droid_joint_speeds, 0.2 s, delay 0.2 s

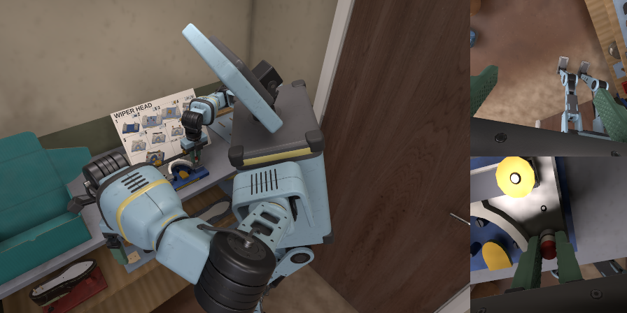R joints 75 59 -67 135 75 -98 121, 332 -240 943, 0 0 -100, -75 -66 0, 17. L joints -5 123 38 114 123 -88 41, 385 340 1185, 0 0 -100, 0 -100 0, 110. Torso joints 473. Base. Camera 136 720 1770, 1 -77 -64, -100 -4 3

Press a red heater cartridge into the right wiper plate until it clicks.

[-0.01, -0.02, -0.01, -0.04, 0.01, 0.00, -0.02, 0.71, -0.02, 0.01, 0.00, -0.02, 0.00, 0.01, -0.01, 0.00, 0.001, 0.000, 0.000, 0.00]
